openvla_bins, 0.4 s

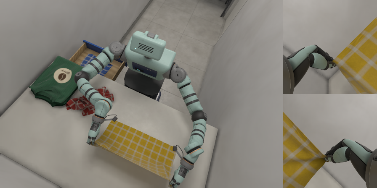R -257 256 821, -27 82 50, -24 45 -86, 0, tips 12 37 105, 19 40 105, 3 40 106. L 149 442 772, -32 77 55, 36 -43 82, 0, tips 13 -35 104, 18 -40 105, 4 -35 103. Base. Camera 1898, 10 -44 -89

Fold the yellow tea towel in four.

113 164 133 129 129 128 0 128 128 128 128 128 128 128 128 128 113 164 133 130 129 127 0 128 128 128 128 128 128 128 128 128 128 128 128
